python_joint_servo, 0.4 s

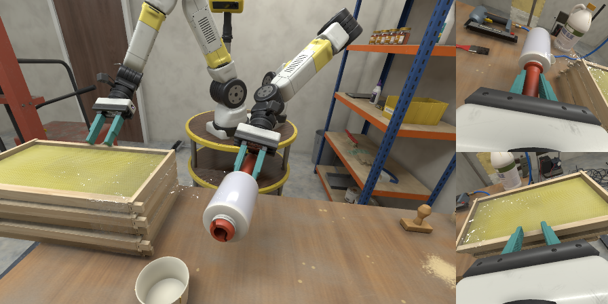R joints 95 12 -15 132 97 54 36, 125 -660 1011, 59 -58 -56, -70 -71 -1, 45. L joints -19 54 46 108 37 -32 119, 502 -430 993, 44 -73 -52, -80 -59 14, 32. Camera 803 -716 1276, -70 55 -46, 61 79 3
right.servo_j([1.652, 0.213, -0.261, 2.297, 1.685, 0.937, 0.626])
right.gripper.move(0.045)
left.servo_j([-0.326, 0.950, 0.808, 1.884, 0.642, -0.556, 2.079])
left.gripper.move(0.032)

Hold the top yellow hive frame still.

right.servo_j([1.649, 0.218, -0.261, 2.295, 1.680, 0.928, 0.631])
left.servo_j([-0.324, 0.978, 0.706, 1.883, 0.655, -0.675, 2.047])
left.gripper.move(0.000)
